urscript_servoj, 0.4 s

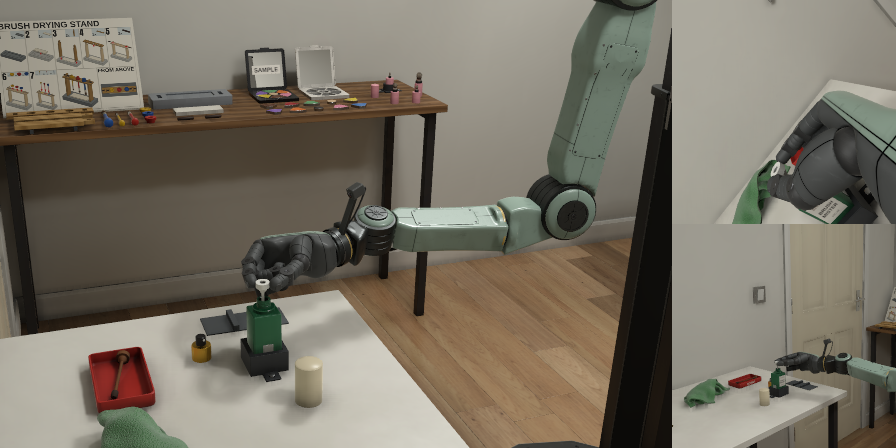R joints -4 3 89 75 -30 17, 676 205 137, 33 94 -6, 94 -34 -9, 8, tips 18 37 149, 21 74 151, 8 54 76, -13 52 68. Torso joints 636. Camera 720 1358 685, -12 -92 -37, -99 12 2
servoj([-0.0757, 0.0563, 1.5544, 1.3013, -0.5261, 0.2932])
rq_move(238)
set_thumb([0.018, 0.037, 0.149])
set_index([0.021, 0.074, 0.151])
set_middle([0.008, 0.054, 0.076])
set_ring([-0.013, 0.052, 0.068])
set_torso([0.636])

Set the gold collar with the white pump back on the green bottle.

servoj([-0.0754, 0.0541, 1.6261, 1.1918, -0.5491, 0.4211])
rq_move(204)
set_thumb([0.019, 0.025, 0.149])
set_index([0.020, 0.086, 0.150])
set_middle([0.008, 0.051, 0.083])
set_ring([-0.013, 0.049, 0.076])
